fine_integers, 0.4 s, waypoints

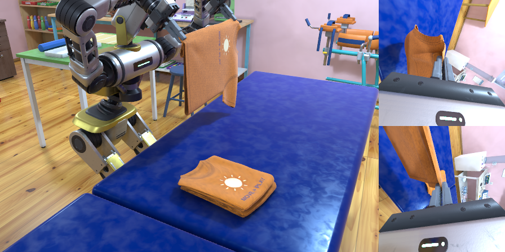R 329 -73 391, 72 2 -70, 70 1 72, 4. L 317 364 391, 71 1 -70, 70 2 71, 4. Base. Camera 922 -1038 615, -46 78 -43, 87 50 -1
32857,-7289,39087,17368,17706,7505,428,31700,36433,39061,17286,17809,7376,403,0,0,0

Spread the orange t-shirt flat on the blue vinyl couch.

30968,-7339,38783,17302,17673,7534,499,29897,36447,38839,17234,17748,7443,493,-2,-3,-1
